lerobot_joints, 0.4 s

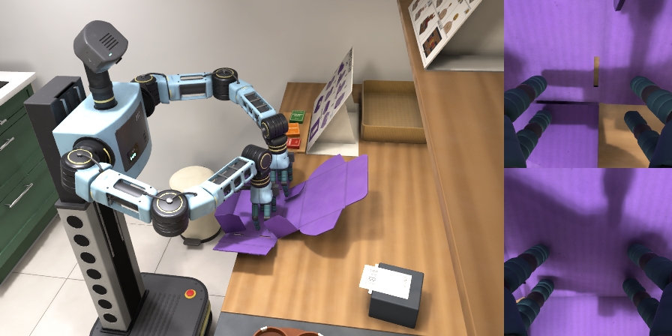R joints 75 19 -79 81 -109 91 150, 523 -52 879, 8 0 -100, 1 100 0, 68, tips 19 -42 131, 19 43 131, -19 42 131, -19 -42 131. L joints 88 27 -95 80 -94 78 141, 556 104 888, 10 -6 -99, 3 100 -5, 74, tips 19 45 132, 19 -44 131, -19 -44 131, -19 44 131. Torso joints 662. Base. Camera 736 -1126 1838, -18 80 -58, 98 18 -6
{"right_j1.pos": 75.2, "right_j2.pos": 19.5, "right_j3.pos": -79.1, "right_j4.pos": 81.3, "right_j5.pos": -108.7, "right_j6.pos": 91.2, "right_j7.pos": 150.3, "right_grip.pos": 61, "right_thumb_x.pos": 18.7, "right_thumb_y.pos": -42.0, "right_thumb_z.pos": 131.2, "right_index_x.pos": 18.6, "right_index_y.pos": 42.6, "right_index_z.pos": 131.1, "right_middle_x.pos": -18.6, "right_middle_y.pos": 42.3, "right_middle_z.pos": 130.7, "right_ring_x.pos": -18.6, "right_ring_y.pos": -41.9, "right_ring_z.pos": 131.0, "left_j1.pos": 87.8, "left_j2.pos": 27.5, "left_j3.pos": -94.6, "left_j4.pos": 79.7, "left_j5.pos": -93.8, "left_j6.pos": 78.0, "left_j7.pos": 141.3, "left_grip.pos": 66, "left_thumb_x.pos": 18.8, "left_thumb_y.pos": 45.3, "left_thumb_z.pos": 131.6, "left_index_x.pos": 18.6, "left_index_y.pos": -44.5, "left_index_z.pos": 131.4, "left_middle_x.pos": -18.6, "left_middle_y.pos": -44.2, "left_middle_z.pos": 131.2, "left_ring_x.pos": -18.6, "left_ring_y.pos": 44.5, "left_ring_z.pos": 131.2, "t1.pos": 662.2, "forward.pos": 0.0, "left.pos": 0.0, "turn_left.pos": 0.0}

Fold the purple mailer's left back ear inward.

{"right_j1.pos": 74.3, "right_j2.pos": 19.7, "right_j3.pos": -79.7, "right_j4.pos": 81.4, "right_j5.pos": -109.8, "right_j6.pos": 90.0, "right_j7.pos": 151.1, "right_grip.pos": 59, "right_thumb_x.pos": 19.4, "right_thumb_y.pos": -40.8, "right_thumb_z.pos": 131.2, "right_index_x.pos": 18.6, "right_index_y.pos": 42.1, "right_index_z.pos": 132.2, "right_middle_x.pos": -18.6, "right_middle_y.pos": 42.9, "right_middle_z.pos": 130.6, "right_ring_x.pos": -18.6, "right_ring_y.pos": -42.0, "right_ring_z.pos": 131.0, "left_j1.pos": 88.9, "left_j2.pos": 32.0, "left_j3.pos": -93.5, "left_j4.pos": 87.5, "left_j5.pos": -90.3, "left_j6.pos": 82.0, "left_j7.pos": 144.4, "left_grip.pos": 100, "left_thumb_x.pos": 18.9, "left_thumb_y.pos": 88.2, "left_thumb_z.pos": 117.5, "left_index_x.pos": 18.6, "left_index_y.pos": -88.1, "left_index_z.pos": 117.6, "left_middle_x.pos": -18.6, "left_middle_y.pos": -99.9, "left_middle_z.pos": 106.1, "left_ring_x.pos": -18.6, "left_ring_y.pos": 88.4, "left_ring_z.pos": 117.4, "t1.pos": 661.4, "forward.pos": -0.1, "left.pos": 0.0, "turn_left.pos": 0.0}
